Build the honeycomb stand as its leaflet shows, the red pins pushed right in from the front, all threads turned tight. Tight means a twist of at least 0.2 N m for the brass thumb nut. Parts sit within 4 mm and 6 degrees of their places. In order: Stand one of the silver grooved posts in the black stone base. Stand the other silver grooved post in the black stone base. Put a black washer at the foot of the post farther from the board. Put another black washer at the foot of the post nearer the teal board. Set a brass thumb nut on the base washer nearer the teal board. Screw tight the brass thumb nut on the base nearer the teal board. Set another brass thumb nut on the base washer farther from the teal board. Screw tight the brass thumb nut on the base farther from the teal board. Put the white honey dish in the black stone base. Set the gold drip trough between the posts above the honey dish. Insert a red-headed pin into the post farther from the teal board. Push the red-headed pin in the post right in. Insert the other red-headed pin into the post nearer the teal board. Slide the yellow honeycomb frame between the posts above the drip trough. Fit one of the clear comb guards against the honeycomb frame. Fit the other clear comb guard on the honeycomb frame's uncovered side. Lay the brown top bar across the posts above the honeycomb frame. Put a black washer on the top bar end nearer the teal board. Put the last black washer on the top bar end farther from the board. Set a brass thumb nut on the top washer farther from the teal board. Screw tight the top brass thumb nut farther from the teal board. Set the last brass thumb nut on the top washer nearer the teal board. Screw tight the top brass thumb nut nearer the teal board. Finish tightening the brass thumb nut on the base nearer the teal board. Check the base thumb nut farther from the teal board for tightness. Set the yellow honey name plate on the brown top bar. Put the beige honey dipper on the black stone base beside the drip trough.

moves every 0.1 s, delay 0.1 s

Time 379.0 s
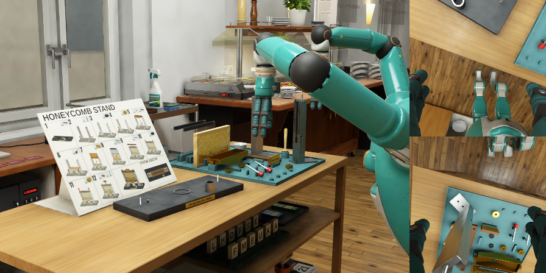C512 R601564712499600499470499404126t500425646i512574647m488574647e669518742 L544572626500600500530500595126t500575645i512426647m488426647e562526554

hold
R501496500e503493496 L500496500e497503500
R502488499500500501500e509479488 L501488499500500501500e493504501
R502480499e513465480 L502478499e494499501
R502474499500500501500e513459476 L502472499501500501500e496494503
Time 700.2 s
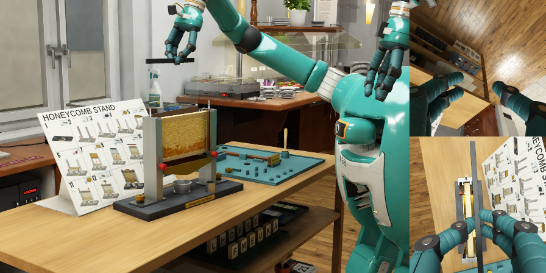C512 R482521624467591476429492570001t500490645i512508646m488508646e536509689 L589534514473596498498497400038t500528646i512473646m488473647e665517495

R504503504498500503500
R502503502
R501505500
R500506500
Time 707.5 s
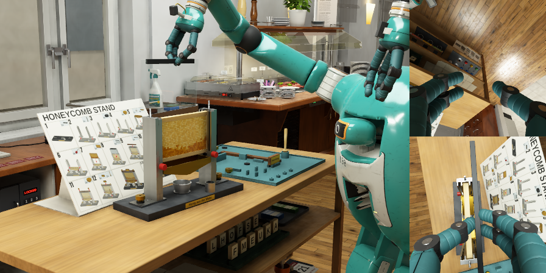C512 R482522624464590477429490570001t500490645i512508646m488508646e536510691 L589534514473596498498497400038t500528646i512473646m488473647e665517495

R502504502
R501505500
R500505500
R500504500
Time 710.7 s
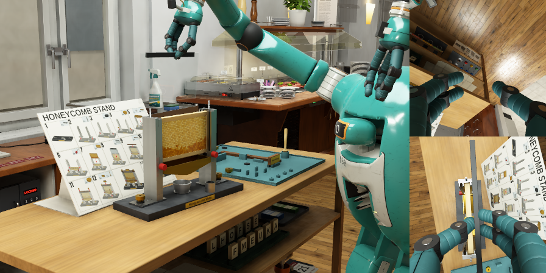C512 R482517624468592477428492569001t500490645i512508646m488508646e537507685 L589534514473596498498497400038t500528646i512473646m488473647e665517495

R501499501497499504500
R501498502493499509500e502504526
R502497503491499510500
R502497503491498510500
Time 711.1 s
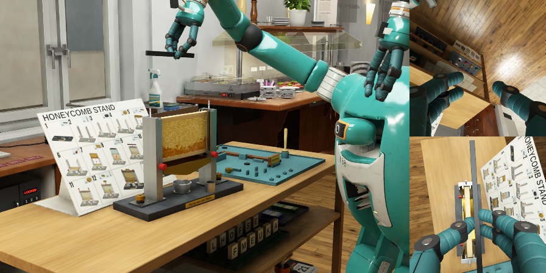C512 R482516624461587471428491569001t500490645i512508646m488508646e537509694 L589534514473596498498497400038t500528646i512473646m488473647e665518495

R502498502492498509500
R502498501493499508500
R501499500495500505500
hold
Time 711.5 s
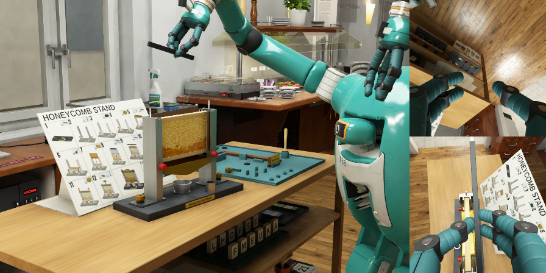C512 R482515625451578461428489569001t500490645i512508646m488508646e539512703 L589534514473596498498497400038t500528646i512473646m488473647e665518495

hold
hold
R501501503503500493500
R503501506507500486500
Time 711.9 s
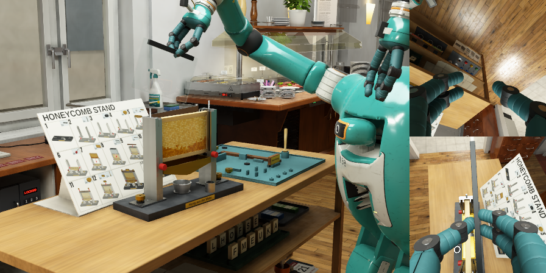C512 R482516625451578461428490569001t500490645i512508646m488508646e539512703 L589534514473596498498497400038t500528646i512473646m488473647e665517495

R504502506509500484500
R504504505508501485500
R503508503505501490500
R502511502503500495500
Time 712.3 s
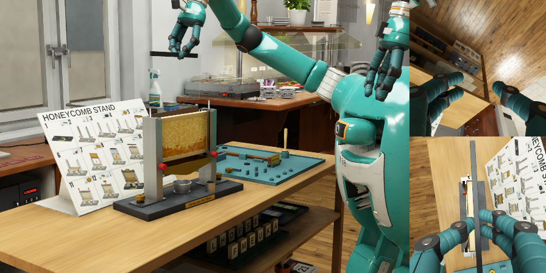C512 R484518627472591471427499569001t500490645i512508646m488508646e537509692 L589534514473596498498497400038t500528646i512473646m488473647e665517495

R500509502
R500504501501500499500
hold
hold
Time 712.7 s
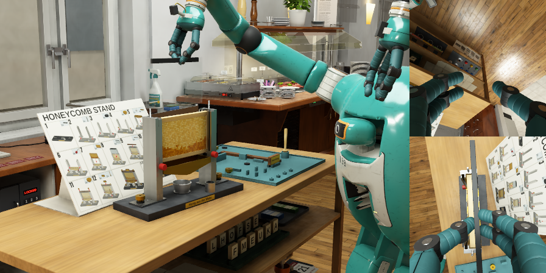C512 R484521628474593473427500569001t500490645i512508646m488508646e536510692 L589534514473596498498497400038t500528646i512473646m488473647e665517495

hold
hold
R502502501498500502500
R504505502496500503500
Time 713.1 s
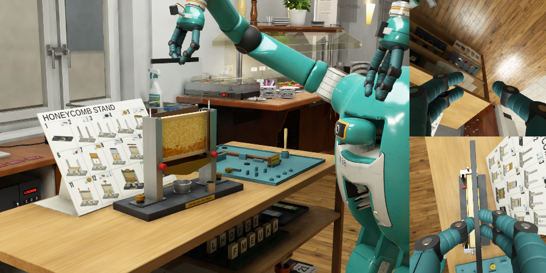C512 R485521628474592473427500569001t500490645i512508646m488508646e536510692 L589534514473596498498497400038t500528646i512473646m488473647e665517495

R504505504496500503500
R504504504497500502500
R502504502t500524486
R500505500
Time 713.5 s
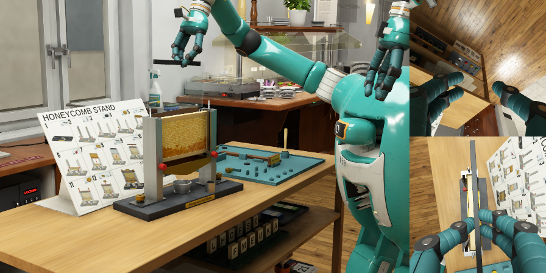C512 R486523629470590468428500569001t500490645i512508646m488508646e537512700 L589534514473596498498497400038t500528646i512473646m488473647e665517495

R500505499
R501505500
R502503502
R502501503
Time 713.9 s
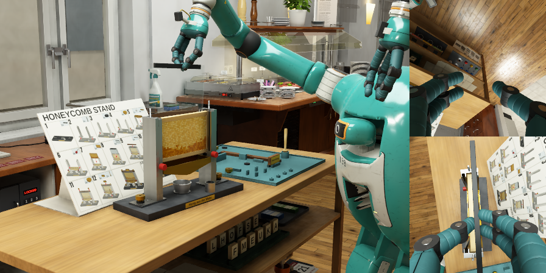C512 R486526629470590468428500569001t500490645i512508646m488508646e537513701 L589534514473596498498497400038t500528646i512473646m488473647e665518495

R502500502
R501500501501500500500
R499501499502500499500
R497502497503500497500
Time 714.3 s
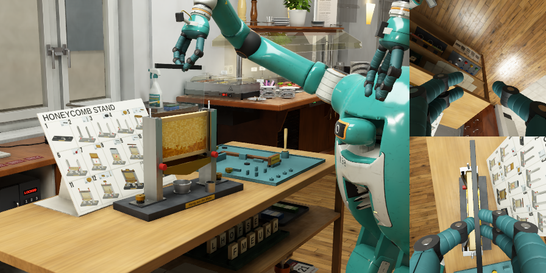C512 R487526630471591469428500569001t500490645i512508646m488508646e537513701 L589534514473596498498497400038t500528646i512473646m488473647e665517495

R496503496503500497500
R497504496502500498500
R498506497502500499500
R498508498
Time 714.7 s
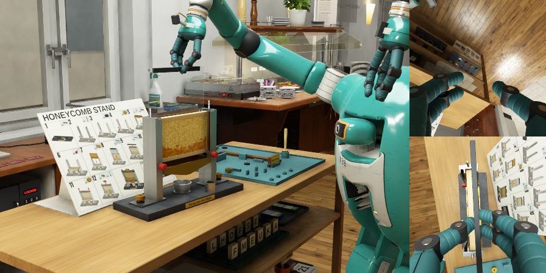C512 R485528628474593473428500569001t500490645i512508646m488508646e536513697 L589534514473596498498497400038t500528646i512473646m488473647e665518495

R499509499
R500508500
R500504500
R500501500499500500500
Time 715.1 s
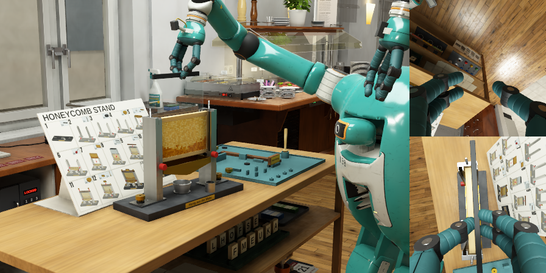C512 R485532628474593473428499569001t500490645i512508646m488508646e535515697 L589534514473596498498497400038t500528646i512473646m488473647e665518495

hold
hold
hold
hold
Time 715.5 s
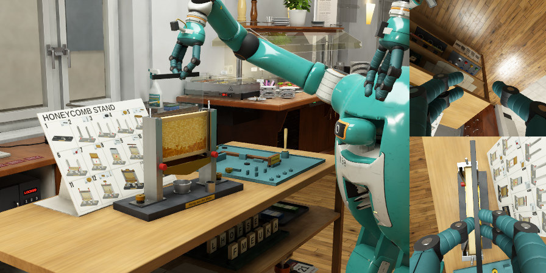C512 R485532628474593473428500569001t500490645i512508646m488508646e535515698 L589534514473596498498497400038t500528646i512473646m488473647e665517495

hold
hold
hold
hold
